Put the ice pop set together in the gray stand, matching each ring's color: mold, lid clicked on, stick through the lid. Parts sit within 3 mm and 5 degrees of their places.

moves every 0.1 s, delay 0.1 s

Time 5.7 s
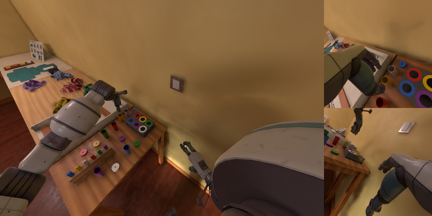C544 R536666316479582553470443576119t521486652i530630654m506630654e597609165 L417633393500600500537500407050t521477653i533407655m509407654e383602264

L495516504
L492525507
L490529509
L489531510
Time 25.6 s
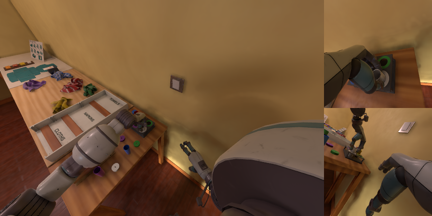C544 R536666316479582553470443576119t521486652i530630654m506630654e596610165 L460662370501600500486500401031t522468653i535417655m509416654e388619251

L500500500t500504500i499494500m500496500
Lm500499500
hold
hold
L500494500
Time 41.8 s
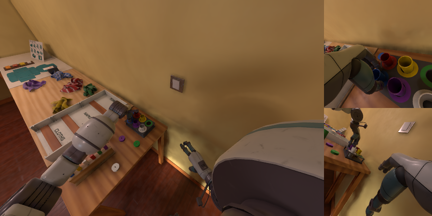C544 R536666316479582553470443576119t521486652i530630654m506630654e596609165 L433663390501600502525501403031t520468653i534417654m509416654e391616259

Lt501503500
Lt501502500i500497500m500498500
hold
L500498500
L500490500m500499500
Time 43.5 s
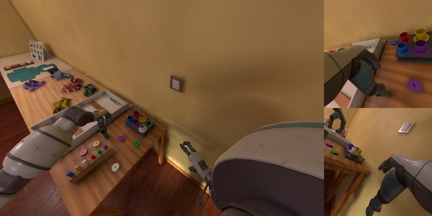C544 R536666317479582553470443576119t521486652i530630654m506630654e597610165 L398651364500600500503500400050t521477653i534407654m509407654e364605231

L483509488
L492505495499501500500
hold
L500500500
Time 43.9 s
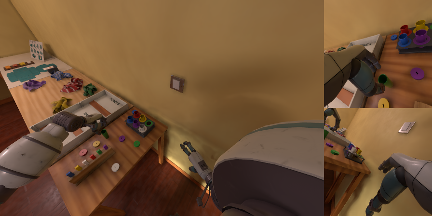C544 R536666316479582553470443576119t521486652i530630654m506630654e597609165 L391653360500600500499500400050t521477653i534407654m509407654e360603223

hold
hold
hold
L501510501
L501519501t500498500i500501500m500501500
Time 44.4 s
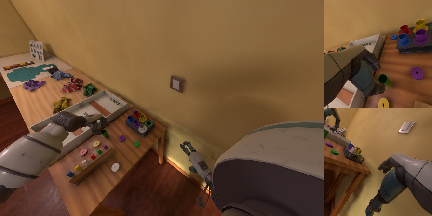C544 R536666316479582553470443576119t521486652i530630654m506630654e597609165 L391654359500600500499500400050t521477653i534407654m509407654e360603223

L501523500t500497500i500501500
L500519500t500494500i500502500m500502500
L501516500t500498500i500502500m500502500
L501511500t500497500i500504500m500505500
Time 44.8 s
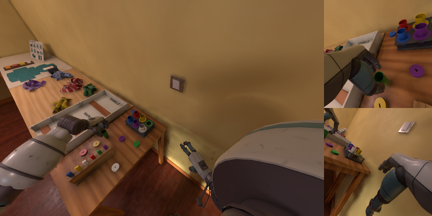C544 R536666316479582553470443576119t521486652i530630654m506630654e596609165 L392662360500600500499500400046t521474653i534408654m509408654e362606223

L500505500t500497500i500504500
Li500504500m500505500
Lt500497500i500504500m500505500
Lt500497500i500504500m500505500
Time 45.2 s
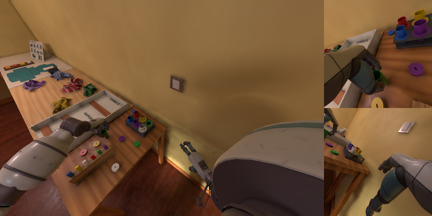C544 R536666316479582553470443576119t521486652i530630654m506630654e596609165 L392665360500600500499500400037t522471653i534412654m509413654e363607223

Lt500497500i500504500m500505500
Lt500497500i500504500m500505500
Lt500501500i500504500m501500500
Li500504500
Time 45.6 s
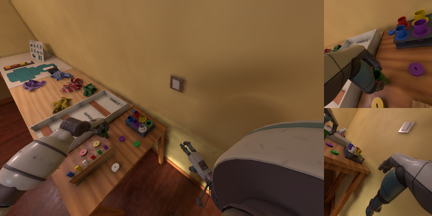C544 R536666316479582553470443576119t521486652i530630654m506630654e596609165 L392665360500600500499500400030t522468653i534417654m509418655e363607223

Lt500499500i500499500m500501500
Lt500492499i500501500m500504499
L500499500t501490498i499502499m499505498
L502491501t500493499m500504499
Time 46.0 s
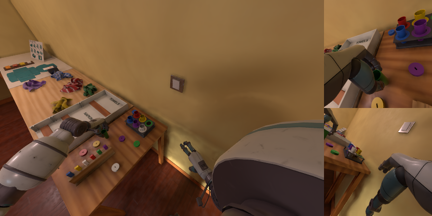C544 R536666316479582553470443576119t521486652i530630654m506630654e596609165 L392665360500600500499500400030t522469653i534418655m509419655e363607223

L507482502t500493499
L518477505500501500500t500492498i500504499m500505498
L531478509500502500500t500491498
L540478512500502500500t500490498i500505499m500506498e507499523
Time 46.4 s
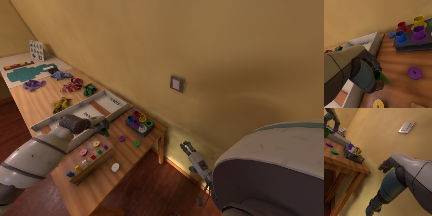C544 R536666316479582553470443576119t521486652i530630654m506630654e597609165 L396659361500600500499500400028t522467653i533419654m509419655e363606225

L545479514500502500500e510499526
L545479514500502500500t500489498e512500528
L546479513500503500500t501488497i499505499m499506498
L546480512
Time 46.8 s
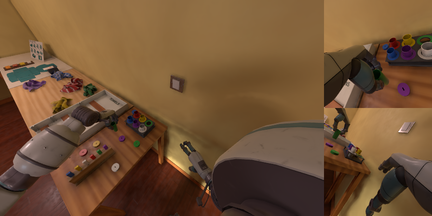C544 R536666316479582553470443576119t521486652i530630654m506630654e596610165 L413649366500600501496501400027t522467653i534419654m509419654e367606235

L545477514500502500500m500507498
L545479514500503500500m500507498
L546482514i499506499e519497532
L548488514500502500500e521498531
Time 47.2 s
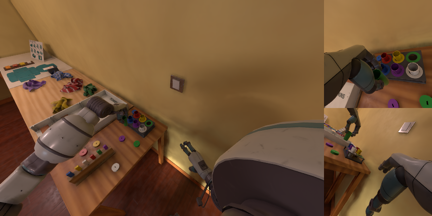C544 R536666316479582553470443576119t521486652i530630654m506630654e596609165 L433640372500600500492500400027t522467653i534419654m509419655e374607248

L548495514500503500500t501487497i499506498
L548506513
L546513513500502500500i499506498m500507497
L541518512500502500500
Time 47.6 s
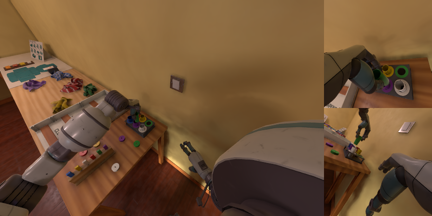C544 R536666316479582553470443576119t521486652i530630654m506630654e596610165 L454638378500600500489500401027t522467653i534420654m509420655e385608261

L534520510501502500500
L525519507e516507508
L515514504
L507506502
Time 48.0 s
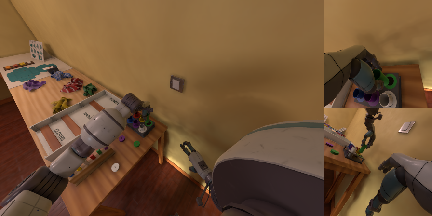C544 R536666316479582553470443576119t521486652i530630654m506630654e596609165 L469647383500600500486500401027t522467653i534420654m509420654e395611267

L502503500500501499500
hold
hold
L499507500
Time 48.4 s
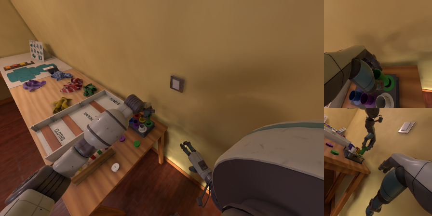C544 R536666316479582553470443576119t521486652i530630654m506630654e596609165 L470648383500600500486500401027t522467653i534420654m509420654e396612268

L498516501501500499500
L499523501
L499524500
L500522500
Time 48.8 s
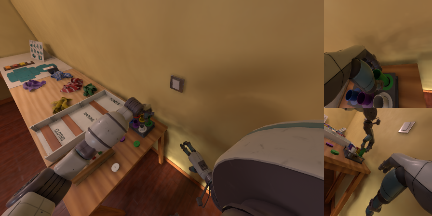C544 R536666316479582553470443576119t521486652i530630654m506630654e596609165 L470654384501600501486501401027t522467653i534420654m509420654e397614266

L500518500t500490498i499505499m500505498
L501512500t500497500i500502500m500502500
L500508499t500501500i500499500m500499500
hold
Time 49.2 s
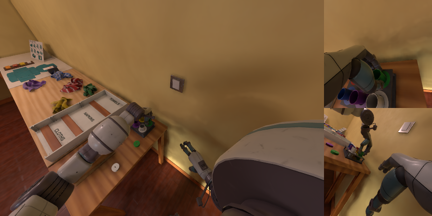C544 R536666316479582553470443576119t521486652i530630654m506630654e596609165 L470662384501600501485501401028t522468653i534419654m509420654e399618264

L500502500i500499500m500499500
Lt500501500i500499500m500499500
Lt500503500i500497500m500497500
L500500500t500506500i500494500m500492500
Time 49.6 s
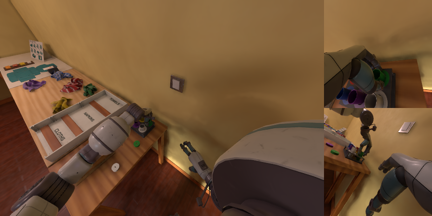C544 R536666316479582553470443576119t521486652i530630654m506630654e596609165 L470663384501600501486501401030t522469653i534418654m509418654e399618264

Lt500504500m500494500
Lt500501500
hold
Li500499500
hold
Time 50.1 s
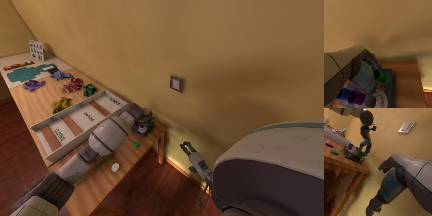C544 R536666316479582553470443576119t521486652i530630654m506630654e596609165 L470663384501600501486501401041t521473653i534412654m509411655e399618264

L500493500
L500483500t500501500e495492505
L498471498500499500500t500504500i500496500m500496500e492488506
L496465495t500508500i500492500m500492500e491488504
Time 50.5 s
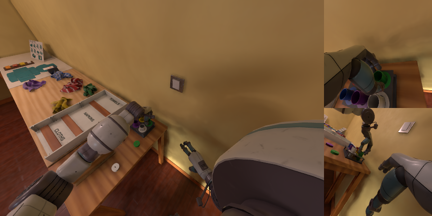C544 R536666316479582553470443576119t521486652i530630654m506630654e596609165 L470658384501600501486501401041t521473653i534411654m509411655e398616264

L490470482500496500500e486494493
L481483467499492500500e479503478
L475496456499489500500e477509467
L473499454499489500500
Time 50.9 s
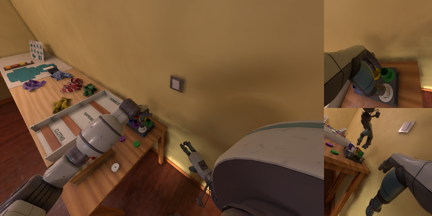C544 R536666316479582553470443576119t521486652i530630654m506630654e596609165 L464648373501600501494501400056t521480653i534404655m509404655e391614261

L473501455499489500500
L473504455499489500500
L474508455499489501500
L474512456499489501500e483506459
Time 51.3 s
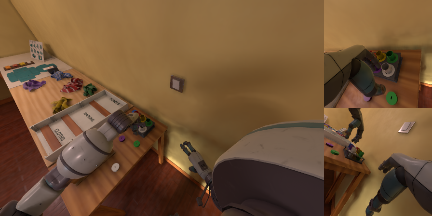C544 R536666316479582553470443576119t521486652i530630654m506630654e597609165 L453648354501600502510502401056t521480653i534403655m509403655e382619244

L474515456499489500500e484505458
L474516456499489500500e486504456
L475516456499489500500e488504456
L475514457499490501500e488501456
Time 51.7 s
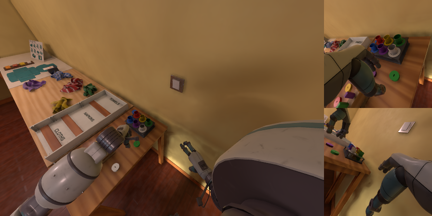C544 R536666316479582553470443576119t521486652i530630654m506630654e597609165 L442654335501600501527501404057t521480653i534403655m509403655e376622225

L475516457498490501500e489500455
L475515458499490500500e490497455
L477517460499490500500e492496457
L480518464499491501500e494496461
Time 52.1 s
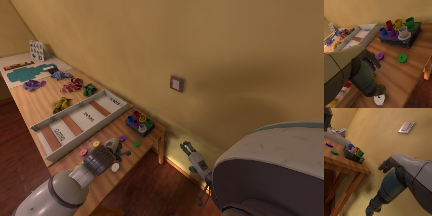C544 R536666316479582553470443576119t521486652i530630654m506630654e597609165 L431660317501600501541500409057t521480653i534403655m509403655e371621204

L485516474499494501500
L490514484499496500500
L495509492
L498505497
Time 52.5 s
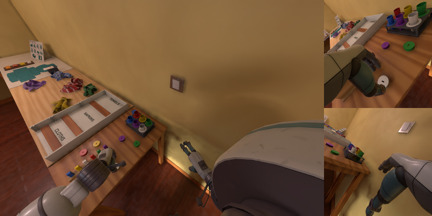C544 R536666316479582553470443576119t521486652i530630654m506630654e597610165 L425667307500600500549500413057t521480653i534403655m509403655e369620191

hold
hold
L500509500
L500518500t500498500i500502500m500502500
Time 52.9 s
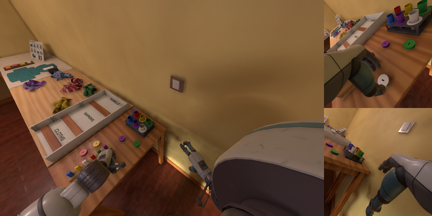C544 R536666316479582553470443576119t521486652i530630654m506630654e596610165 L425668307500600500549500413057t521480653i534403655m509403655e369620190

L500522500t500496500i499501500
L500519500t500490499i499504500m500504499
L500514500t500497500i500503500m500502500e502502498
L500510500t500497500i500505500m500505500e500501499
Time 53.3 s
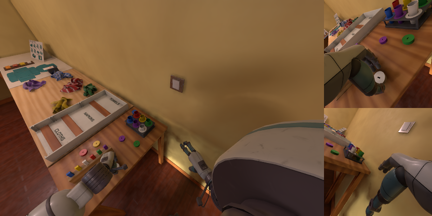C544 R536666316479582553470443576119t521486652i530630654m506630654e596610165 L425676307500600500549500413047t521474653i533406655m509406654e371622189

Lt500498500i500505500e500500499
L501503499t500497500i500505500m500505500
Lt500497500i500505500m500505500
Lt500501500i500505500m500500501
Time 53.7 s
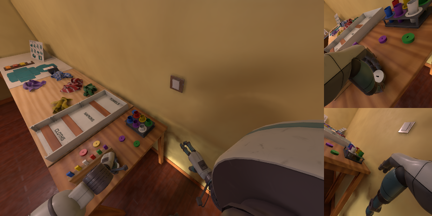C544 R536666317479582553470443576119t521486652i530630654m506630654e596610165 L425678307500600500549500413042t521473653i534410655m509411654e371622189

Li500505500m500499500
Li500505500
L500503499i500506500
Li500506500
L501503499499500500500t500498500i500503499m500501500
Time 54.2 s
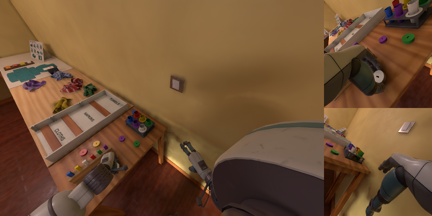C544 R536667316479582553470443576119t521486652i530630654m506630654e596610165 L425678307500600501549501413042t521475653i534414655m509410655e371622188

Lt501487498i499507498m500506498
L501501499t502476495i498512497m499511497
L501493502t503470492i498515496m499513496
L503483507500501500500t503473493
